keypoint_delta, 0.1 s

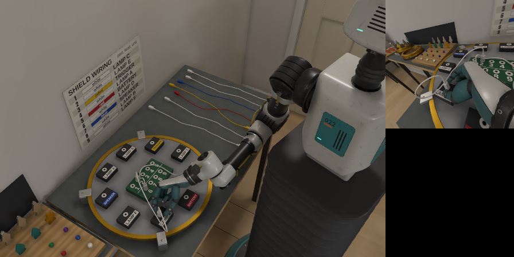R -106 1065 639, -30 62 -72, -93 -4 36, 11, tips 15 28 124, 16 65 125, 6 43 74, -10 40 66, -21 39 59. Base. Camera 1142, 0 72 69, 100 0 0

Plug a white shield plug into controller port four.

R502489509495500502504500499t500501500i500500500m500500499r500500500l501500500 B500500500
